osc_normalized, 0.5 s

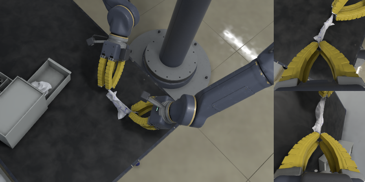R 683 98 48, 67 38 -64, 71 -4 71, 0. L 683 232 41, 21 -60 -77, -88 -46 12, 0. Camera 1103 449 1115, -40 -22 -89, -68 73 12

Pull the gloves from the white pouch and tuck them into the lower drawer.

[0.067, 0.054, -0.049, 0.000, 0.000, 0.000, 1.00, 0.072, -0.012, -0.051, 0.000, 0.000, 0.000, 1.00]
